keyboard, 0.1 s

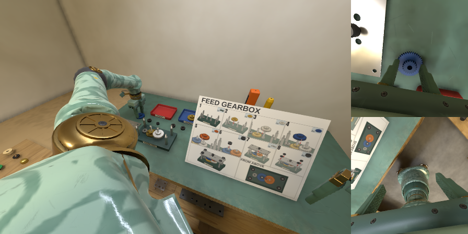R 295 275 41, 0 100 0, 47 0 -88, 110. L -231 500 657, 0 100 0, 38 0 92, 44. Base. Head 62 39. Camera 524, 0 63 78, 100 0 0

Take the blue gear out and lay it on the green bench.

L> a1 r1
